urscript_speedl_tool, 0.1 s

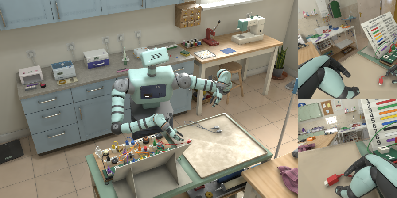R 189 1285 1482, 83 55 3, 3 1 -100, 16, tips 13 19 104, 13 59 106, 5 37 62. L 382 1077 1566, -50 86 -8, -16 0 99, 16, tips 13 -19 105, 12 -59 105, 5 -36 62. Base. Camera 1320, -1 55 84, 100 2 0

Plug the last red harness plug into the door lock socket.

speedl(in_tool([0.000, 0.000, 0.000, 0.00, 0.00, 0.00]), a=5) # right
rq_move(204) # right
set_thumb([0.000, 0.000, 0.000]) # right
set_index([0.000, 0.000, 0.000]) # right
set_middle([0.000, 0.000, 0.000]) # right
speedl(in_tool([0.000, 0.000, 0.000, 0.00, 0.00, 0.00]), a=5) # left
rq_move(204) # left
set_thumb([0.000, 0.000, 0.000]) # left
set_index([0.000, 0.000, 0.000]) # left
set_middle([0.000, 0.000, 0.000]) # left
set_base([0.000, 0.000, 0.00])
